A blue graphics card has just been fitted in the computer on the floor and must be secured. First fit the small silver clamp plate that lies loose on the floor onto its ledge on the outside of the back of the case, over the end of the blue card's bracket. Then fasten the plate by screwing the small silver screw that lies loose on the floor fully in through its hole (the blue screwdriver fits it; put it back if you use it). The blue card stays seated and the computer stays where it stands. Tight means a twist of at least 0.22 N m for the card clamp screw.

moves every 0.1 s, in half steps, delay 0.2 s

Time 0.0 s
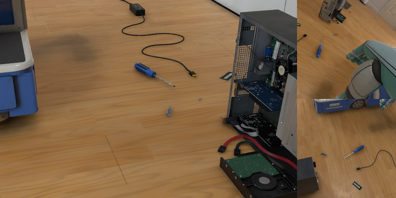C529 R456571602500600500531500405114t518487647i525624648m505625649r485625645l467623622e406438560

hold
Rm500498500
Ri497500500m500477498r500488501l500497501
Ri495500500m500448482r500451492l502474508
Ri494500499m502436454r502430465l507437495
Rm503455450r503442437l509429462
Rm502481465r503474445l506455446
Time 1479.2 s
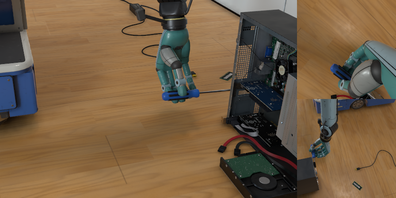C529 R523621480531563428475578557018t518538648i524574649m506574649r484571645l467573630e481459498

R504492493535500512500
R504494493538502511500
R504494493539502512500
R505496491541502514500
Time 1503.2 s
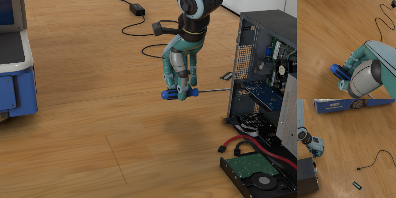C529 R523621481513595473470530591018t518538647i525574649m506574649r485570644l467573630e483458473

R508504479483480490500t499522492r501497499
R510502473507480497500
R509498477526486504500
R508496484538494511500
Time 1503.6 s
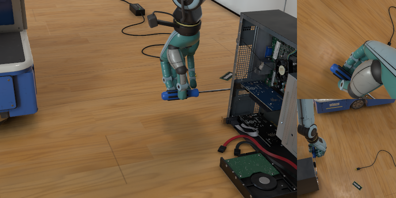C529 R523622479521589460467545583018t518538647i525574649m506574649r485570644l467573630e483457478

R507494493541500514500
R503492507533510511500
R500492523516520508500
R498494527494520501500
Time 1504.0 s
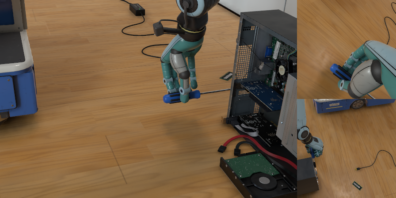C529 R524622478518595474462531587018t518538647i525574649m506574649r485570644l467573630e482459470

R498496522474514496500
R499498516461506490500
R501500510458502488500
R503502502467496489500
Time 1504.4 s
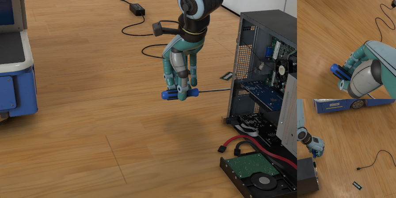C529 R523621481513595473470530591018t518538647i525574649m506574649r485570644l467573630e483458473

R504502493482490491500
R505500491
R504498493498492496500
hold
